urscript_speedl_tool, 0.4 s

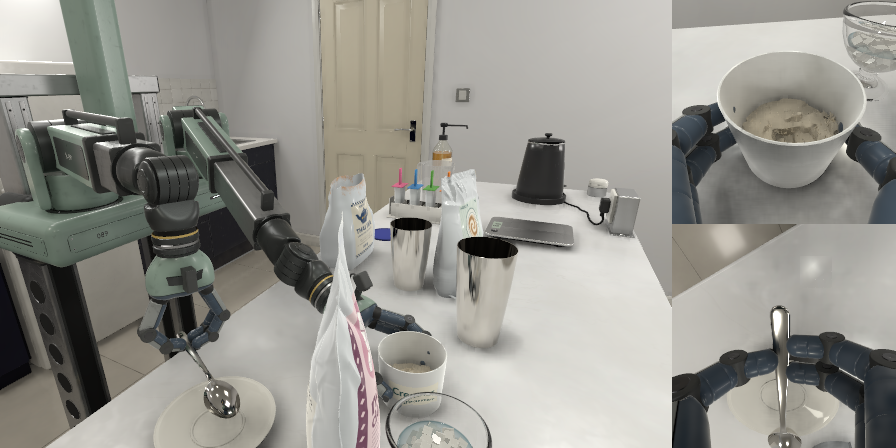R -222 355 490, 0 100 -8, 78 5 63, 5, tips 0 -13 130, 12 10 130, -12 9 131. L 91 377 463, 68 38 -63, -69 3 -72, 81, tips 0 53 145, 12 -47 146, -12 -43 147. Camera 415, -1 33 95, 100 2 0

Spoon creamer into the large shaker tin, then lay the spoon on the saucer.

speedl(in_tool([0.003, -0.005, 0.027, 0.03, -0.01, 0.01]), a=5) # right
rq_move(255) # right
set_thumb([0.000, 0.000, 0.000]) # right
set_index([0.000, 0.000, 0.000]) # right
set_middle([0.000, 0.000, 0.000]) # right
speedl(in_tool([0.000, 0.000, 0.000, 0.00, 0.00, 0.00]), a=5) # left
rq_move(121) # left
set_thumb([0.000, 0.000, 0.000]) # left
set_index([0.000, 0.000, 0.000]) # left
set_middle([0.000, 0.000, 0.000]) # left
